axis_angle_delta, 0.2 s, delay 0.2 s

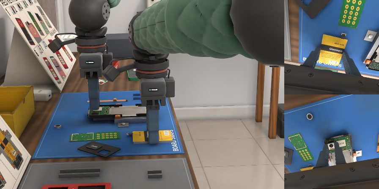R 711 -206 44, 0 0 -100, -17 -99 0, 16. L 606 -71 14, 0 0 -100, -16 -99 0, 57. Camera 798 806 364, -18 -94 -29, -98 20 -2

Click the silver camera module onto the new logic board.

right position: -0.1 0.0 -1.6; gripper: 0.0
left position: 0.0 0.0 0.0; rotation: 0.86 0.44 0.26 0.1; gripper: 4.7
